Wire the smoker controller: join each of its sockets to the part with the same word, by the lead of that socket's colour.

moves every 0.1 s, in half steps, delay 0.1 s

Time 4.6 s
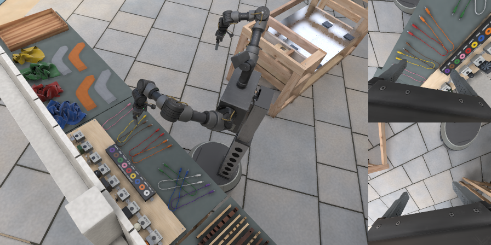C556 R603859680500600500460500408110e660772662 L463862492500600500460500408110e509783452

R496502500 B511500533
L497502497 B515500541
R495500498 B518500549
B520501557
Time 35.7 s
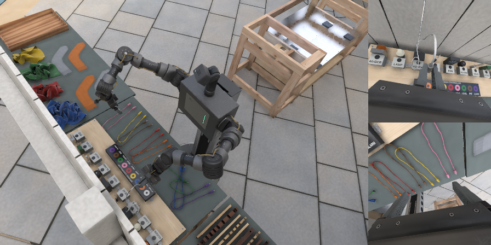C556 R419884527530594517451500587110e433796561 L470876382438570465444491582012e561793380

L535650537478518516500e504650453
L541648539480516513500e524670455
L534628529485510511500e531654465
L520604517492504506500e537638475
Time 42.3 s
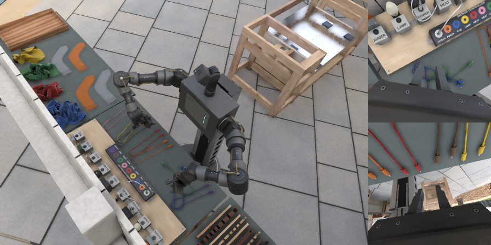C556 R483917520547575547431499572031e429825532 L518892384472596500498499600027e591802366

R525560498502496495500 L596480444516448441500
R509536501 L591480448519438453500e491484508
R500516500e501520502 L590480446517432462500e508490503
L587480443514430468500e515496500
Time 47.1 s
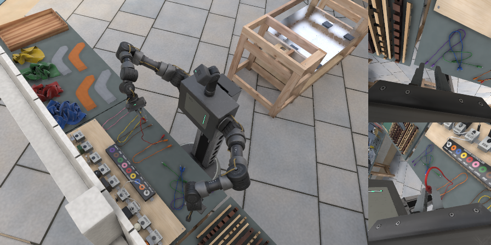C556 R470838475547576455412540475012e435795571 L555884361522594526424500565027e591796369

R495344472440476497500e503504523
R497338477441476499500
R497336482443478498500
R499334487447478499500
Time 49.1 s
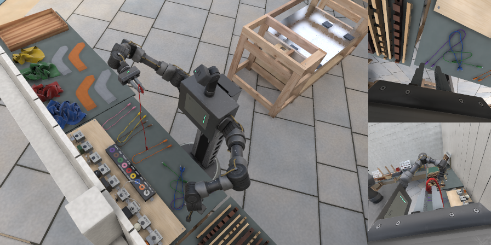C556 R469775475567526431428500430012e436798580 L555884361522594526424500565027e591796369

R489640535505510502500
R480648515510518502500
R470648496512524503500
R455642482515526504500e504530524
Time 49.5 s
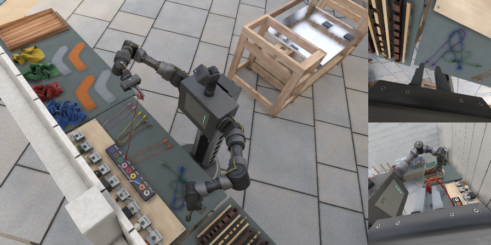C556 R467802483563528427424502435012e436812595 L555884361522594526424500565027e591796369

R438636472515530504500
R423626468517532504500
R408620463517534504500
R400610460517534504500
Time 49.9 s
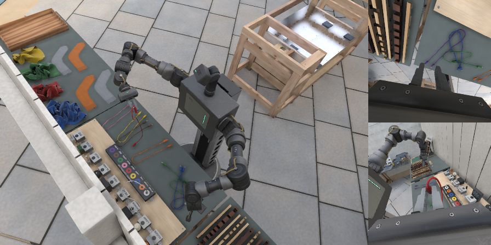C556 R456829478547537420413505451012e436818597 L555884361522594526424500565027e591796369

R393604459518536506500
R389600458518538506500e483508460
R387596459518538506500e481508451
R387594459518538506500e480510448
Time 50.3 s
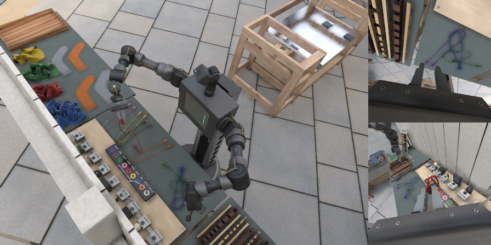C556 R435851471527548416404507474012e433822591 L555884361522594526424500565027e591796369

R385594460518536506500e480510437 L500500500
R385594460517536504500
R385594460515536504500
R387594459515536504500
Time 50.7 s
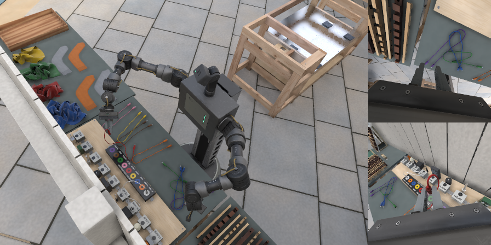C556 R413870463505558419400506498012e429824579 L555884361522594526424500565027e591796369

R394600461515532504500
R404608463515530504500
R416620466512528503500
R430624469511526504500
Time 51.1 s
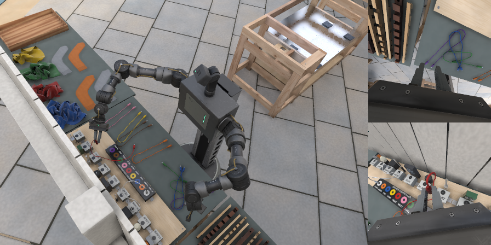C556 R392890456487566426402503520012e426831563 L555884361522594526424500565027e591796369

R455612476506518504500
R476592484
R490560491
R498534494
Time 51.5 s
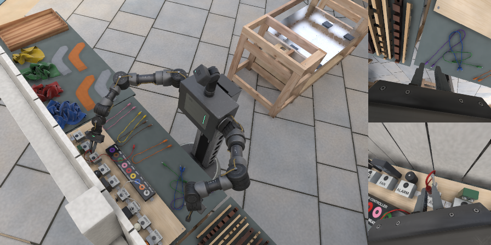C556 R382913451477570432405500531012e427842550 L554884361522594526424500565027e591796369

R500514496
hold
hold
hold
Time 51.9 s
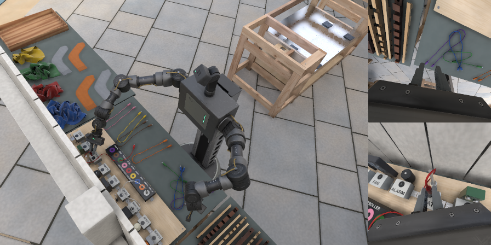C556 R382917450477570432405499532012e427846548 L555884361522594526424500565027e591796369

hold
R505506496496500500500
R509514492492500501500
R508520494
R504516498
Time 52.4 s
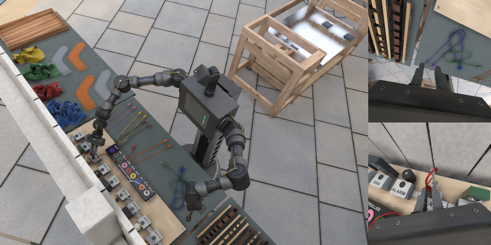C556 R383919449477567430405500532012e428847549 L555884361522594526424500565027e591796369

R501514502
R502512499
R502510499
R500510500
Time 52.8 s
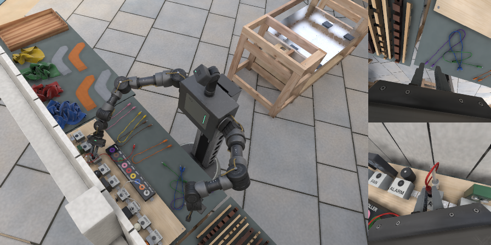C556 R383922449477567430405500532012e428850549 L555884361522594526424500565027e591796369

R500510500
R500510500
hold
hold
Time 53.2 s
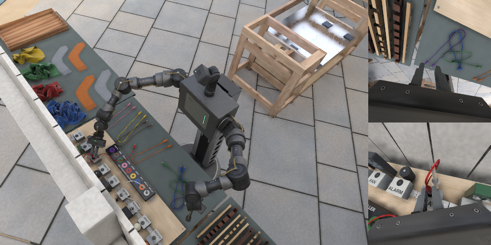C556 R383923449476567429405500532012e428851548 L555884361522594526424500565027e591796369

hold
hold
R500512500
R501520502502500499500
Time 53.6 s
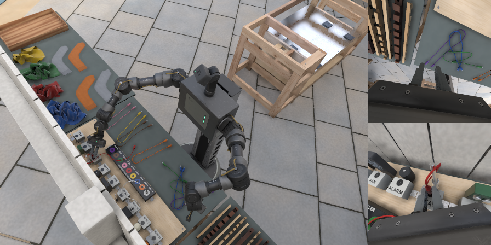C556 R383923449476567429405500532012e428851548 L555884361522594526424500565027e591796369

R501526502504500498500
R501528502
R501532502506500498500
R501532502
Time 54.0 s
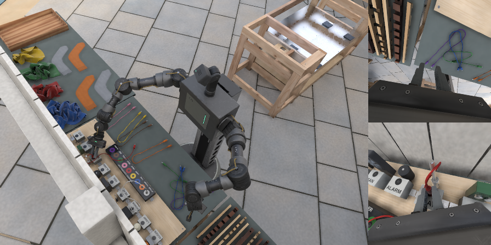C556 R383926449476567429405500532012e429852547 L555884362522594526424500565027e591796369

hold
R501526502
R501516502504500498500
R500506500502500499500e499490498
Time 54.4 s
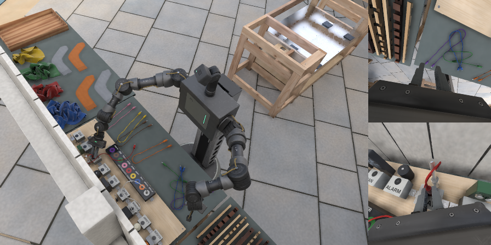C556 R383926449476566429405500532012e429853547 L555884362522594526424500565027e591796369

R500500500
R500498500
hold
R500496500500500500500
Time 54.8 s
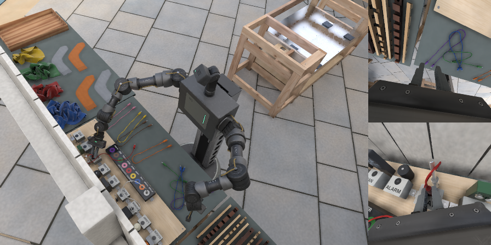C556 R383926449476567430405500532012e429851547 L555884361522594526424500565027e591796369

hold
hold
R500496500500500500515
hold
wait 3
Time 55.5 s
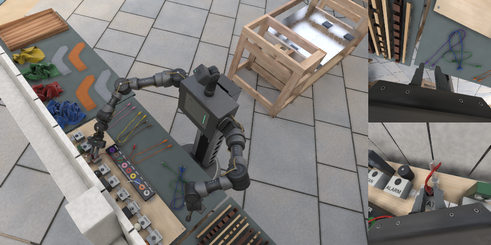C556 R383925449476567429405500532027e428851547 L555884361522594526424500565027e591796369

hold
R503494507500500500503
R509476520
R513448536504500500500
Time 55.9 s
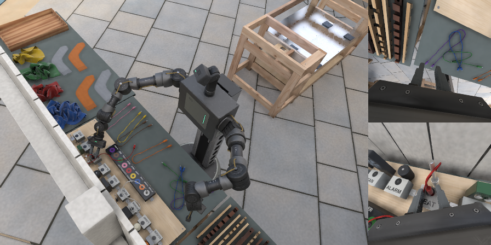C556 R383925450476567430405500532030e428851548 L555884361522594526424500565027e591796369

R517422549511496500500
R525404553523492497500
R537396552537488495500
R565410544550486494500
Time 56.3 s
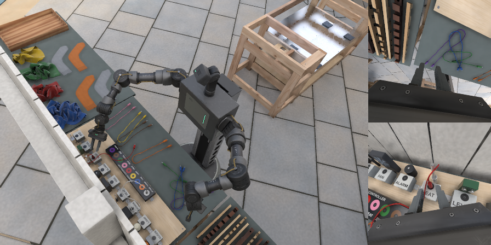C556 R387912458478572434405498530030e426840557 L555884362522594526424500565027e591796369

R598446541556484493500
R621480539560482494500
R628502539563480495500e515432413
R629514536563480495500
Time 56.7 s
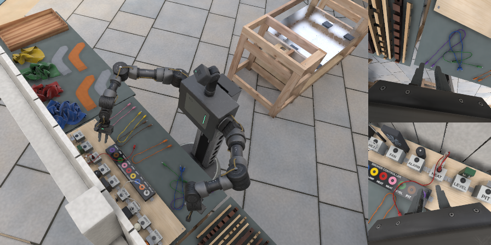C556 R404900466486591461402493518030e427821552 L555884361522594526424500565027e591796369

R630524536565482494500e532450376
R627532533565482494500e543460362
R623542532562482493500e557470349
R613562530560484494500e561506352
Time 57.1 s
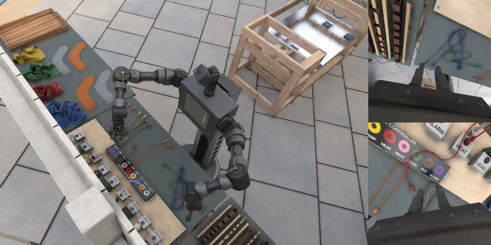C556 R428904473492600500400492502030e432812530 L555884361522594526424500565027e591796369

R598584530557484495500e571536350
R573596523548486495500e568564369
R539592514537488495500e559572399
R517574508523492497500
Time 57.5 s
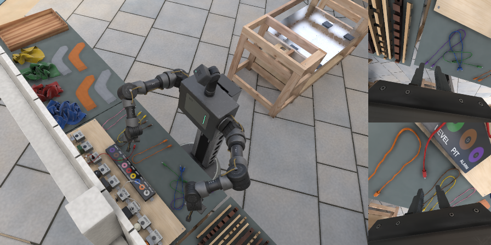C556 R448919479494593536401497489030e445816502 L555884361522594526424500565027e591796369

R504550505511496500500
R501524502
R501510502
R500502500
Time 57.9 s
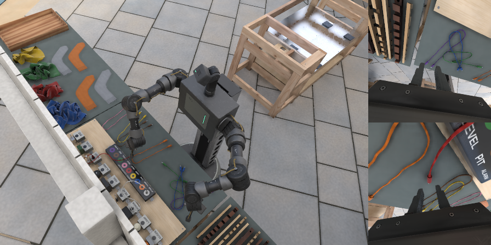C556 R450930480493589545401500486030e450826493 L555884361522594526424500565027e591796369

hold
hold
hold
hold
R499502503497512499497
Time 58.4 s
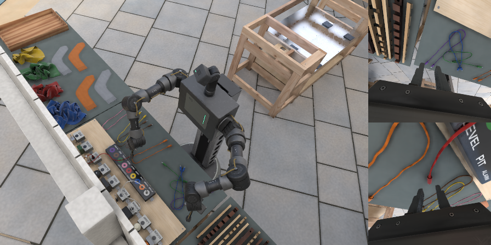C556 R450930480493589545401500486030e450826493 L555884361522594526424500565027e591796369

R497506503494524501500
R495508504493530499500
R495510504493528499500
R497520503494520501500
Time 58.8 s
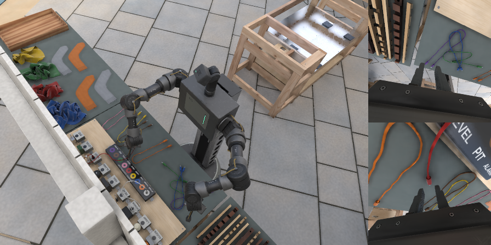C556 R449931480500591542400500501027e447828497 L555884361522594526424500565027e591796369

R499530503496514500497
R500534500
R500534500
R500526500
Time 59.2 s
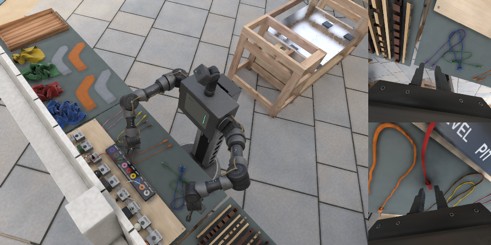C556 R449937481504592540400501509024e445832499 L555884361522594526424500565027e591796369

R501518502
R500508500
hold
hold
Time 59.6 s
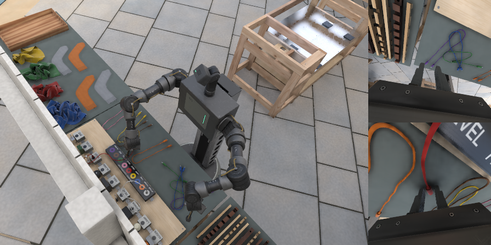C556 R449940481504592540400500509024e446835499 L555884361522594526424500565027e591796369

R500500500500500500476
hold
hold
hold
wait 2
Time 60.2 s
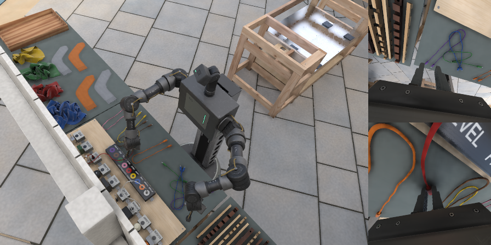C556 R449940481504592540400500509012e446835499 L555884361522594526424500565027e591796369

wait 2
R499474494
R497446488496502502500
R495410478492504506500
R495386472486508508500
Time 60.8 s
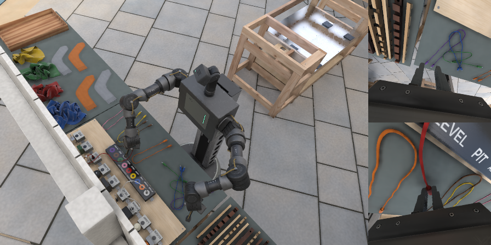C556 R448933479504592538400500510012e445831499 L555884361522594526424500565027e591796369

R493360464479510511500
R492348460475514513500e494378548
R490342456471516514500e509364551
R490342456468516516500e515372555
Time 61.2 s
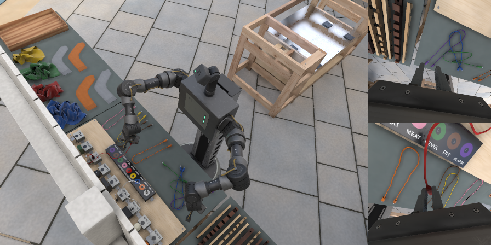C556 R447906471498597524402493518012e443811507 L555884361522594526424500565027e591796369

R488344453466516517500e516390558
R486346447464518518500e521406554
R483350435464518518500e528418540
R481356421462520518500e535430522
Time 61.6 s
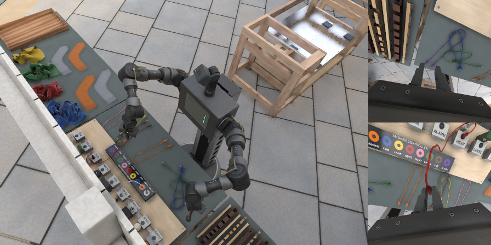C556 R444875462488599501406488532012e446788518 L555884361522594526424500565027e591796369

R477366401462520518500e541444500
R475384387461520521500e544460477
R472420368461518521500e540484452
R470464363461518521500
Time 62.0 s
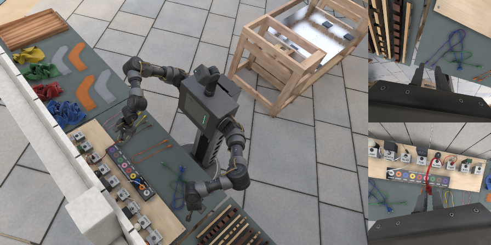C556 R440850442474594479413486547012e454777518 L555884361522594526424500565027e591796369

R471542393461518521500
R478610433461518521500
R491652473462518518500
R501662497464518518500
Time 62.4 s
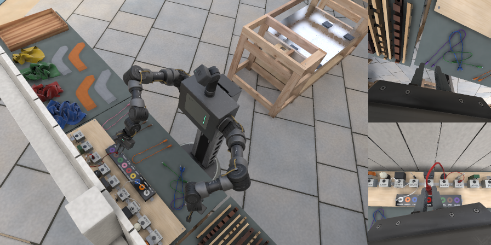C556 R435859423458582461422489561012e455784508 L555884361522594526424500565027e591796369

R515660515466516517500
R528658525468514516500
R540652533471514514500
R544648536475512513500
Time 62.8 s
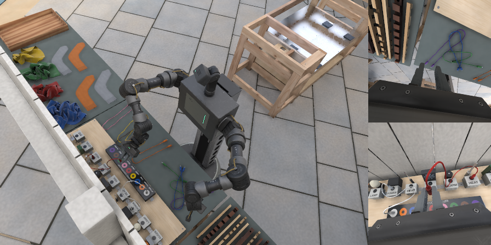C556 R438890426444566449430496571012e448805503 L555884361522594526424500565027e591796369

R532630530482508510500
R519606518490504507500
R508570508
R503540503
